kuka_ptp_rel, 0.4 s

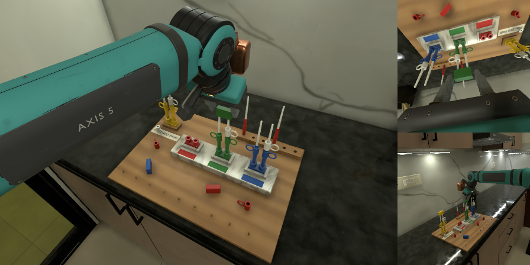R joints 29 3 91 6 62 -14, 700 -328 229, 40 -11 -91, 28 96 0, 48. Camera 286 -381 587, 66 19 -72, 22 -97 -6

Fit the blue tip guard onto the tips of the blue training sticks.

PTP_REL {A1 -3.98, A2 -1.21, A3 -2.04, A4 -3.06, A5 8.83, A6 -3.28}
GRIP(24.3)
